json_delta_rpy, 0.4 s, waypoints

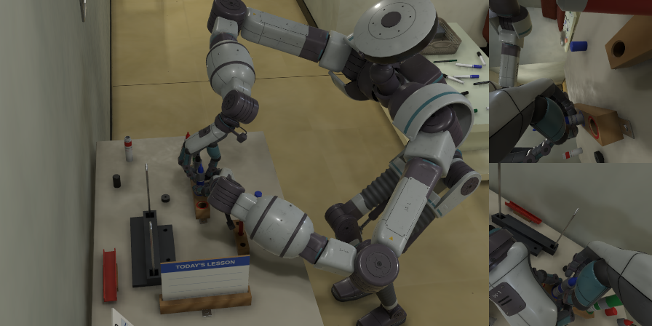R 745 -57 122, -1 -1 -100, 94 -34 0, 29, tips 21 33 153, 34 82 154, 9 82 154. L 744 -52 72, 43 -74 -52, 87 50 0, 17, tips 21 -38 153, 33 -76 154, 9 -75 154. Base. Camera 1306 1385 1384, -35 -70 -62, -91 41 4

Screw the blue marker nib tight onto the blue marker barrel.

{"right": {"position": {"x": 0.3, "y": -0.4, "z": 0.5}, "rotation": {"roll": 0.5, "pitch": -0.5, "yaw": 42.6}, "grip": 0.28, "index": {"index_x": 0.0, "index_y": 0.7, "index_z": 0.1}, "middle": {"middle_x": 0.0, "middle_y": 0.6, "middle_z": 0.1}}, "left": {"position": {"x": 0.3, "y": -0.2, "z": -0.5}, "grip": 0.02, "thumb": {"thumb_x": 2.1, "thumb_y": -15.0, "thumb_z": -4.1}, "index": {"index_x": -0.6, "index_y": 8.2, "index_z": -2.0}, "middle": {"middle_x": -0.4, "middle_y": 6.5, "middle_z": -2.8}}, "base": {"forward": -0.6, "left": -0.4, "turn_left": 0.0}}
